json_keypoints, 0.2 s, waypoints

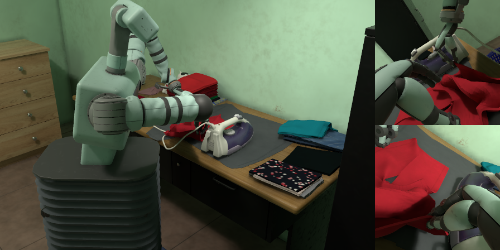R 352 285 53, -16 14 -98, 86 50 -7, 0, tips 12 36 105, 19 44 106, 4 40 104. L 278 420 95, 5 -38 -92, -79 55 -27, 61, tips 12 -2 105, 18 -76 106, 3 -77 105. Camera 331 -1213 788, -2 91 -42, 100 2 -1
{"right": {"points": [371.0, 267.6, 170.3, 343.2, 280.0, 53.8, 360.5, 290.0, 52.5], "thumb": [12.3, 36.1, 105.2], "index": [18.6, 44.4, 106.2], "middle": [3.8, 40.2, 104.4]}, "left": {"points": [272.7, 465.3, 206.3, 246.2, 442.3, 84.6, 310.6, 397.5, 106.2], "thumb": [12.3, -2.5, 104.7], "index": [17.8, -76.3, 105.6], "middle": [3.4, -76.6, 105.1]}}

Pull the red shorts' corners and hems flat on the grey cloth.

{"right": {"points": [371.5, 267.6, 170.3, 343.7, 279.9, 53.8, 361.0, 289.9, 52.4], "thumb": [19.6, 79.8, 74.1], "index": [13.6, 12.1, 86.1], "middle": [4.4, 28.2, 96.2]}, "left": {"points": [316.6, 472.3, 189.5, 284.9, 454.9, 68.1, 345.6, 403.9, 86.9], "index": [17.7, -76.5, 105.6], "middle": [3.5, -76.5, 105.0]}}
